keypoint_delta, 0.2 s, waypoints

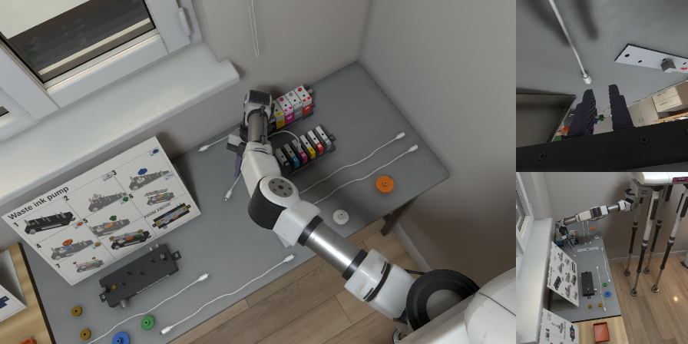R -141 1177 475, -26 75 -60, 92 0 -40, 19. Base. Camera 1245, -7 92 38, 100 8 0

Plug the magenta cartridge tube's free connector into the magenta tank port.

R496510502494494498493495496 B500500500
